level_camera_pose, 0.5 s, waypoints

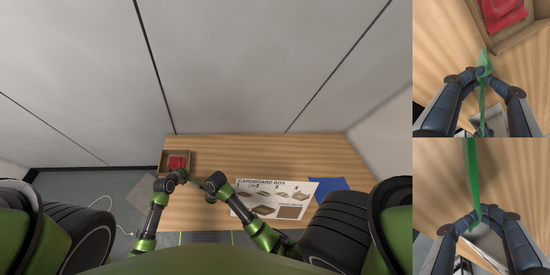R 49 843 190, 15 94 31, 39 -35 85, 0, tips 0 -9 146, 12 3 147, -12 4 147. L -125 841 269, 12 97 19, 53 -23 82, 0, tips 0 10 146, 12 -1 147, -12 -2 147. Base. Camera 971, 0 83 56, 100 0 0
R512711297515594531539465585000t500500500i500500500m500500500 L469710317512597519553477582000t500500500i500500500m500500500 B500500500

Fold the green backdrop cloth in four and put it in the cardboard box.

R507712313508593536517463591001t500525486i500482490m500481490 L460711322508597523534476591000t500476487i500518491m500519490
